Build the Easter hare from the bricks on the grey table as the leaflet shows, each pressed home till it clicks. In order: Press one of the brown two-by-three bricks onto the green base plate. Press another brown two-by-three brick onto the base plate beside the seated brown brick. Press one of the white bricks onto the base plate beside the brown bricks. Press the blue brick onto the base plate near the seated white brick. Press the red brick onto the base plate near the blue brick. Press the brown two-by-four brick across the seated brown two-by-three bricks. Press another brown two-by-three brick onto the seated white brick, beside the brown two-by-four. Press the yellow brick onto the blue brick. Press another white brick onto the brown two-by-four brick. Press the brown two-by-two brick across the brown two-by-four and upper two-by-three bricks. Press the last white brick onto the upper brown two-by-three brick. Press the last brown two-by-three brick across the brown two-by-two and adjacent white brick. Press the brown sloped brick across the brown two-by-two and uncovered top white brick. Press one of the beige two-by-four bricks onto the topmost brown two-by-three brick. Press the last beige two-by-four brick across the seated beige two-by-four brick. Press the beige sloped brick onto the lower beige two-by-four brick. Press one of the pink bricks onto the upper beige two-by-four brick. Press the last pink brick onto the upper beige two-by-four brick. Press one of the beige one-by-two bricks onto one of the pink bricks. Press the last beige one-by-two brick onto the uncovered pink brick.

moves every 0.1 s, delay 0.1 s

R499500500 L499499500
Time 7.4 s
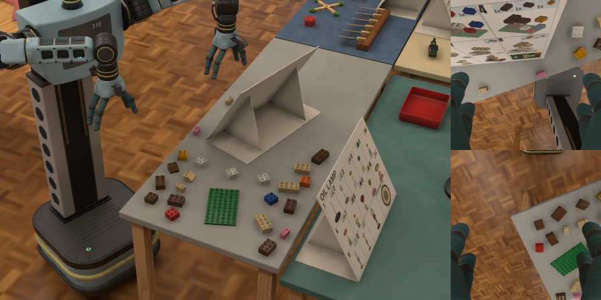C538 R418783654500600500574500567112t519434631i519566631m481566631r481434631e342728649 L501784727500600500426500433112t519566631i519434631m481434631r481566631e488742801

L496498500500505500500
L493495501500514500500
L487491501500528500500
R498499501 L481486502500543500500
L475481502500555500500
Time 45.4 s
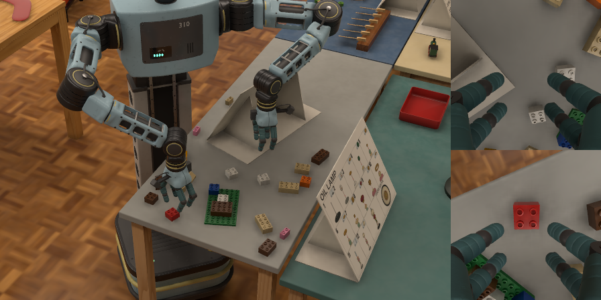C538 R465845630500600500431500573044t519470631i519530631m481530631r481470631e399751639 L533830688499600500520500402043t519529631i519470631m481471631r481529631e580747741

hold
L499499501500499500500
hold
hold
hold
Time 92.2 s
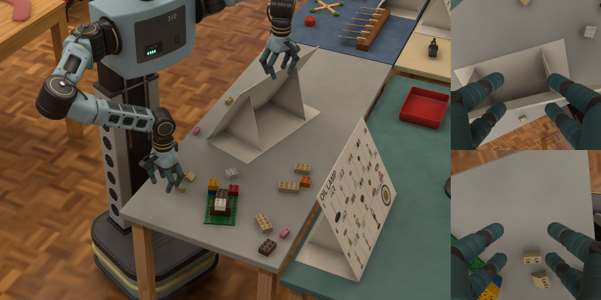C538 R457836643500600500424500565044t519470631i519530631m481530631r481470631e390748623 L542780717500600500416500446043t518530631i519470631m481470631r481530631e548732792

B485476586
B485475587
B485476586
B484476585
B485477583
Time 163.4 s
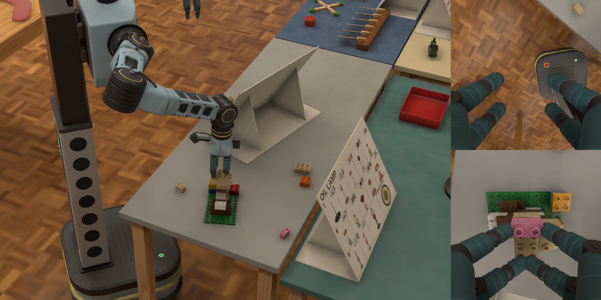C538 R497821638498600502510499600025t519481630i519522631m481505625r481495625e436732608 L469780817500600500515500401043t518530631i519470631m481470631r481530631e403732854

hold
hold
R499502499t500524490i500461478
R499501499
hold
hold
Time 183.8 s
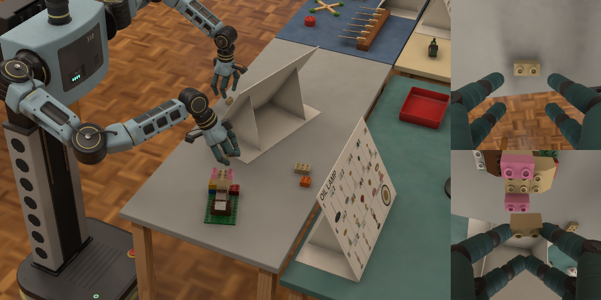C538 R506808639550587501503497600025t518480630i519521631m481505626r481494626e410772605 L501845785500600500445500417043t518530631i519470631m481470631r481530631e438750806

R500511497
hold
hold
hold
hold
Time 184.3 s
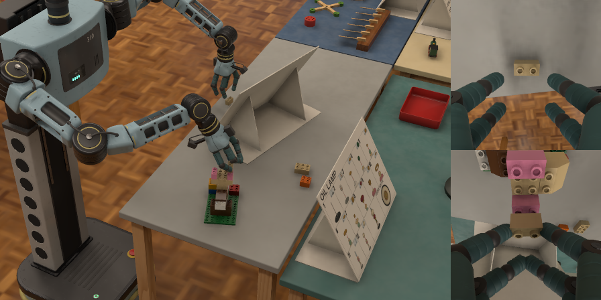C538 R507812637550586499507497600025t518480630i519521631m481505626r481494626e410773606 L501845785500600500445500416043t518530631i519470631m481470631r481530631e438750806

R498503500499500500500
R497506500498500501500
R499506500
R500504499
R501501500
R500500501
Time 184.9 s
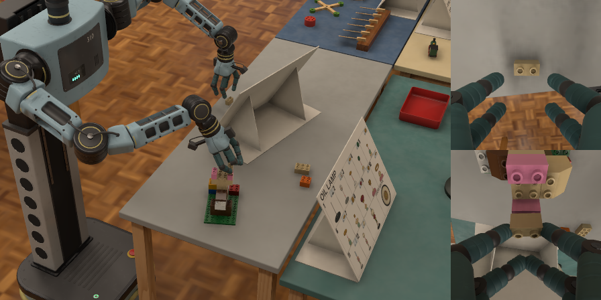C538 R507814637550587498507499600025t518480630i519521631m481505626r481494626e410773607 L501845785500600500445500416043t518530631i519470631m481470631r481530631e438750806

R498499501
R496500500
R497502499
R499504499
R500505499
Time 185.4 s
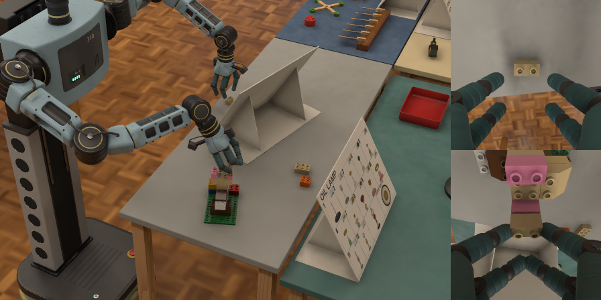C538 R507814637550587498507499600025t518480630i519521631m481505626r481494626e410773607 L501845785500600500445500417043t518530631i519470631m481470631r481530631e438750806

R499505499t501524490i499461478
R499505499
hold
R499502499
R498501499
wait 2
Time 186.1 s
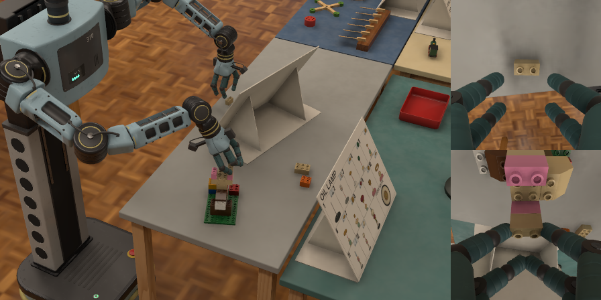C538 R507815637550587498507499600025t519480630i519521631m481505626r481494626e410773607 L501845786500600500445500416043t518530631i519470631m481470631r481530631e438750806

hold
R499500499t500519493i500469485m500485491r500515491 L499508499
R499499499t500507498i500489496m500495497r500505497 L499516498
R499498499t500499500i500501500m500501500r500499500 L499520498
R499496499t500497500i500503500m500503500r500497500 L500518499t501494500i500506500m500506500r500494500
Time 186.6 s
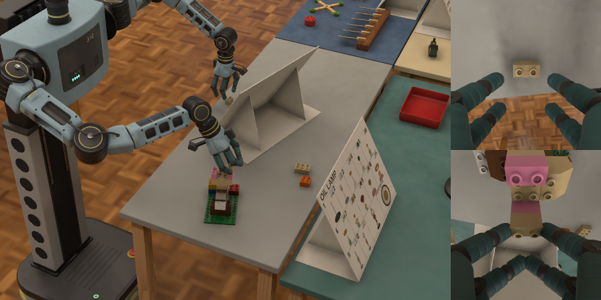C538 R507815637550587498507499600026t519480630i519522631m481505626r481494626e410773607 L501847785500600500445500417043t518530631i519470631m481470631r481530631e440750806

R498489500t500495500i500504500m500505500r500496500 L499512500t501487500i500512500m500512500r500488500
R497482499t500490501i500508500m500517503r500484503 L499506500t500487500i500512500m500512500r500488500
R491481496500501501500t500492501i500506500m500518504r500482504 L498502500t500497500i500506500m500506500r500495500
R482485491501502503500t500497501i500503500m500516504r500484504 Lt500491496i500515495m500513495r500488495
R469496484502502507500m500510502r500490502 Lt500482491i500529486m500524488r500476488
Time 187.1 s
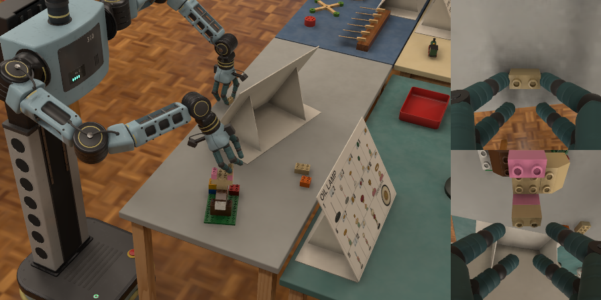C538 R507811637549587497508499600043t519470631i519529631m481519628r481481629e410772606 L501852785500600500445500417028t519521632i519477632m481481631r481519631e443750804

R457507476502503511500 L498499499t500475488i500537480m500531482r500469482
R445518469503504514500m500503501r500497501 L498491498m500522487r500478487
R438524465503505516500m500502501 L497483496t500474489i500538480m500519489r500481489e493497505
R433528463503505517500 L495475487499499500500i500538479e490495506
R432529463502505517500 L491470477500498500500
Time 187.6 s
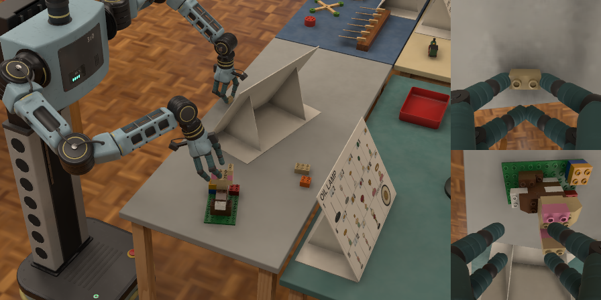C538 R490814628537593498513497599043t519471631i519530631m481529631r481471631e401775595 L501850785500600500445500416025t519519630i519479631m481495625r481505625e442750805

R434529464502505518500 L488469461500496500500
R437528465502505518500 L484470449500495500500
R444525469502505518500 L480474437500494500500
R452521474501505517500 L477476429500493500500
R464515481501504514500 L476478424500493500500
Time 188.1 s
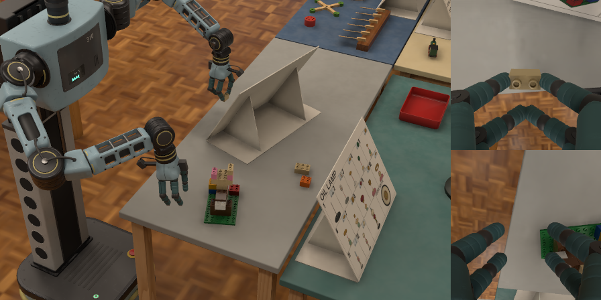C538 R463825613514599499521498598043t519471631i519530631m481529631r481471631e384778585 L496838769500600500450500414024t519519630i519478631m481495626r481505626e439748806

R475511486501503511500 L475479423500492500500
R485506492 L475479422500492501500
L475479422500492501500
L478478422500493500500e549497463
L481479422500493500500
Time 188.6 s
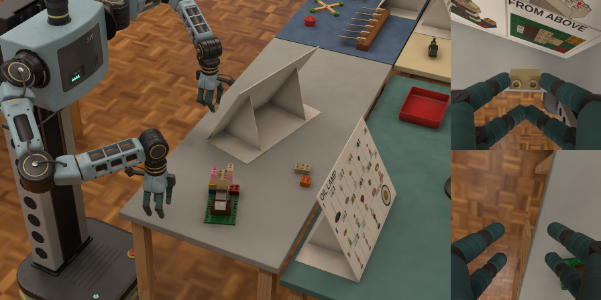C538 R453830608501600500525500597043t519471631i519530631m481529631r481471631e380778583 L486830737500600501459501409024t519519630i519478631m481495626r481505626e451748799

L485478422500492500500
L489479422500492500500
L494478421500492500500
L499479420500492500500
L503479420500492500500e528492425
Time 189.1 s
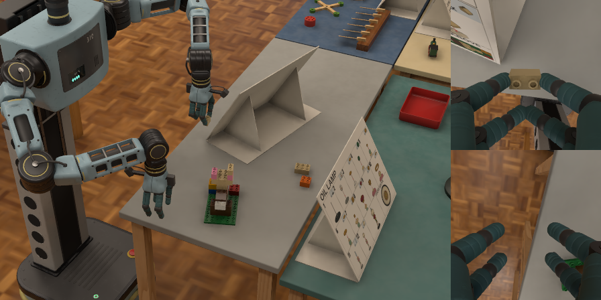C538 R453830608500600500525500597043t519471631i519530631m481529631r481471631e380778583 L481821705501600503470503405024t519519630i519478631m481495626r481505626e471746777

Re502497499 L505479419499492500500e521492423
L506478419499492499500e513493422
L507478420499493499500e505493423
L507479421499493499500
L507482424499493499500
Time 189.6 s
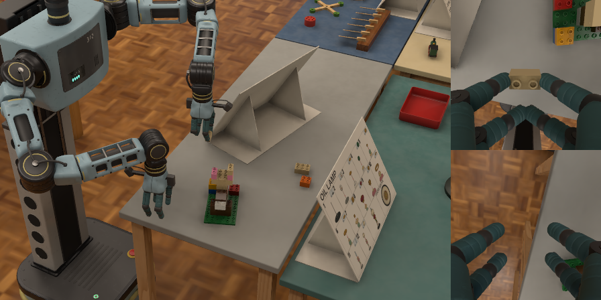C538 R453830607500600500525500597043t519471631i519530631m481529631r481471631e380777583 L483813672500600504481504402024t519519630i519478631m481495626r481505626e480743745

L507487432499493499500
L506494442499494499500
L505503455499495499500
L504511467
L503517480
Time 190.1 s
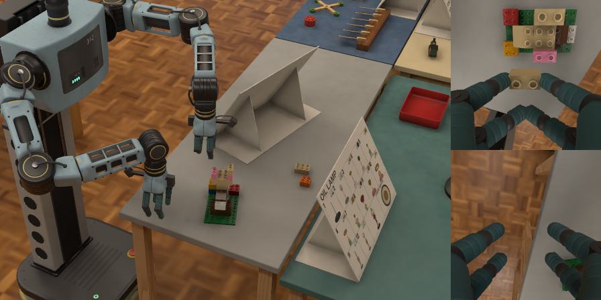C538 R453830607500600500525500597043t519471631i519530631m481529631r481471631e380778582 L486808644499600504490504401024t519519630i519478631m481495626r481505626e475744717

L503518491
L502513498
L501507501
hold
hold
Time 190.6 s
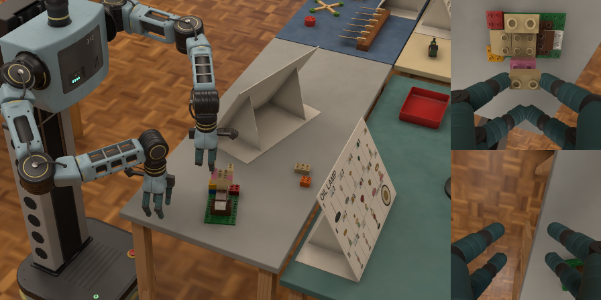C538 R453830607500600500525500597043t519471631i519530631m481529631r481471631e380778582 L487814638500600504491504400024t519519630i519478631m481495626r481505626e472747711

hold
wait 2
L500499503
R500499502
L500499503
hold
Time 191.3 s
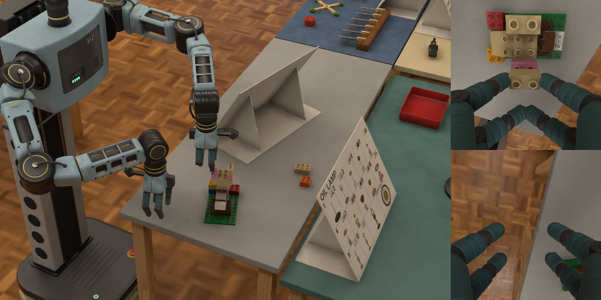C538 R453830607500600500525500597043t519471631i519530631m481529631r481471631e380778583 L487814639500600503491503400024t519519630i519478631m481495626r481505626e472747711

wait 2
L501503503499500500500
L502506503498501499500
L503507502
L503504501
L502501502
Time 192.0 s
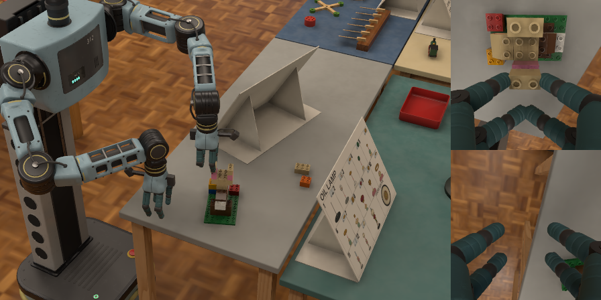C538 R453830608500600500525500597043t519471631i519530631m481529631r481471631e380778583 L488816639501600502490502401024t519519630i519478631m481495626r481505626e473748713

L501500503
L499499503t500475489i500539478m500519488r500481488
L497500502
L498502501
L499504501
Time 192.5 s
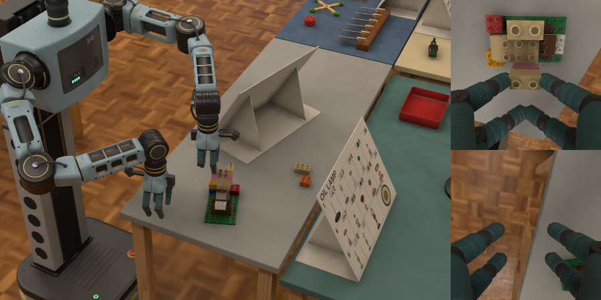C538 R453830607500600500525500597043t519471631i519530631m481529631r481471631e380778583 L488816640501600502490502401024t519519630i519479631m481495626r481505626e473748713

L500505501
L500506501
hold
R500500501
L499502501
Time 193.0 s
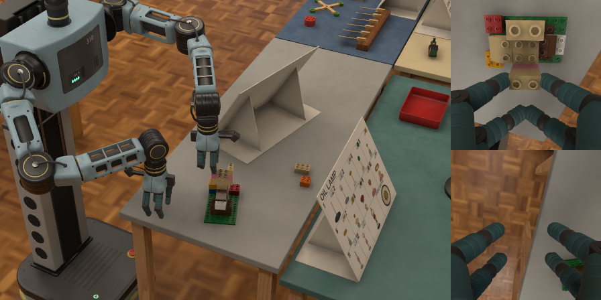C538 R453830608500600500525500597043t519471631i519530631m481529631r481471631e380778583 L488817639501600502490502401024t519519630i519478631m481495626r481505626e473749713

L499501501
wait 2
L500500501t500481493i500531485m500515491r500485491
L500499501t500493498i500511496m500505497r500495497
L500498501t500501500i500499500m500499500r500501500
L499496501
L499490501t500503500i500498500m500498500r500502500
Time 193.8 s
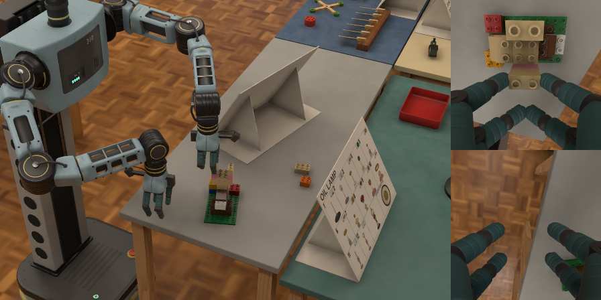C538 R453830608500600500525500597043t519471631i519530631m481529631r481471631e380778583 L488817639501600502490502401028t519521631i519476631m481493626r481507626e473749713

L499483502t500504500i500497500m500494501r500506501
L498478507t500518500i500483499m500476504r500524504
L496476514t500520501i500481500m500469505r500531505
L494477528i500485500m500473503r500527503
L491478542t500507500i500493500m500483501r500517501
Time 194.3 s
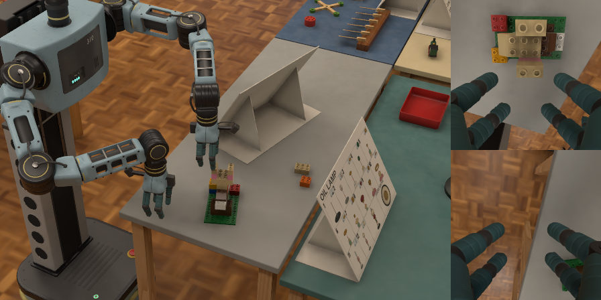C538 R453830607500600500525500597043t519471631i519530631m481529631r481471631e380778583 L488810642501600502490502401062t519539631i519461631m481470631r481530631e474745715

L488480555m500491500
L487481561r500504500
L487484557
L489487549
L491491537r500501500
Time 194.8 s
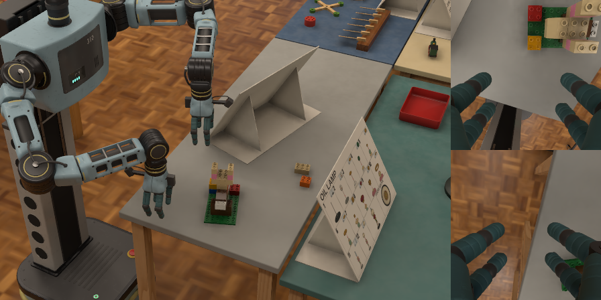C538 R453830608500600500525500597043t519471631i519530631m481529631r481471631e380778583 L483802663502600501490501400070t519543631i519457631m481458631r481542631e479740737

L494494526
L496497515
L498498507
hold
hold
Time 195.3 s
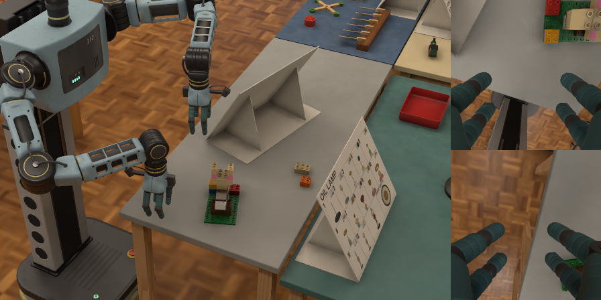C538 R453830608500600500525500597043t519471631i519530631m481529631r481471631e380778583 L481800671501600501490502401070t519543631i519457631m481458631r481542631e479739747

hold
hold
hold
L499500500
hold
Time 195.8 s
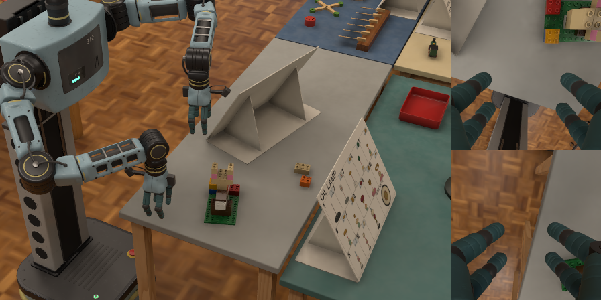C538 R453830608500600500525500597043t519471631i519530631m481529631r481471631e380778583 L481800671501600502490502401070t519543631i519457631m481458631r481542631e479739747

hold
hold
hold
hold
hold
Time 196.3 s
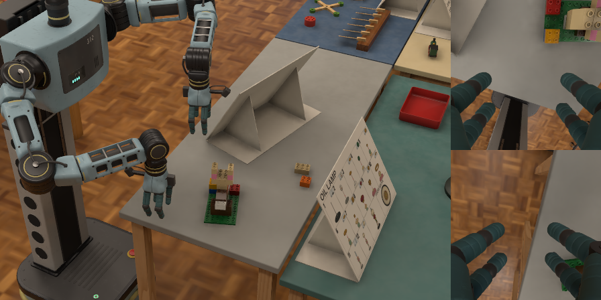C538 R453830608500600500525500597043t519471631i519530631m481529631r481471631e380778583 L481800671501600502490502401070t519543631i519457631m481458631r481542631e479739747

done
